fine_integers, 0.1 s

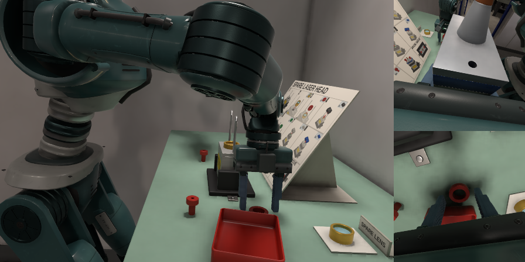R 419 -167 27, 1 -14 -99, 100 1 1, 56. L 336 196 228, 0 -94 -34, -100 -1 0, 56. Base. Camera 276 -717 304, 1 97 -22, 100 0 5
41947,-16659,2709,21393,21492,-1421,5571,33630,19599,22771,14675,-14530,10244,5598,0,0,0

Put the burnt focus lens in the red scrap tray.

41813,-16702,7008,21410,21504,-1417,5571,33561,19618,23035,14637,-14502,10283,3961,-14,0,0
